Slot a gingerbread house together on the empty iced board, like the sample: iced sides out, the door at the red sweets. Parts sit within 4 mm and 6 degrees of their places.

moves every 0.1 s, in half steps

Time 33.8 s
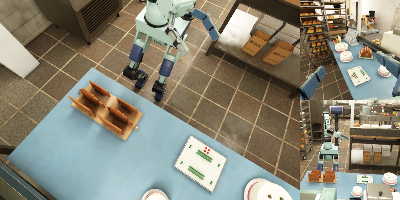C568 R544590332554529421424478439138e524535465

hold
B500498500
B501493500
B503486500
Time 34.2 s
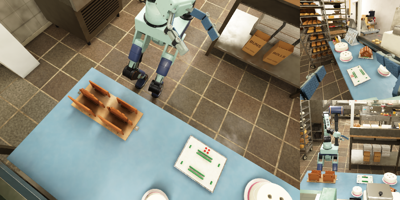C568 R542590332554530421424478439138e523535466

B504478500
B504473500
B505469500
B506468500
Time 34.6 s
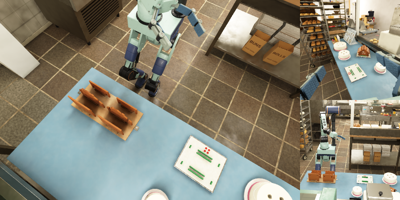C568 R530590336554529421424478439138e512535469

B506467500
B505468500
B505471500
B504476500
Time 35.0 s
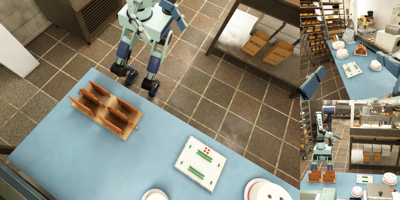C568 R517590341554529421424478439138e499535474

B503481500
B502488500
hold
hold
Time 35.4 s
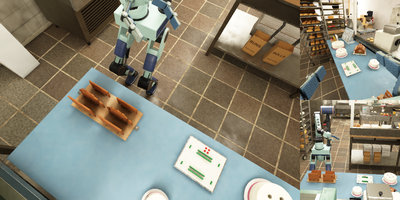C568 R513590342554529421424478439138e493535475

hold
hold
hold
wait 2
R496506500500500504500
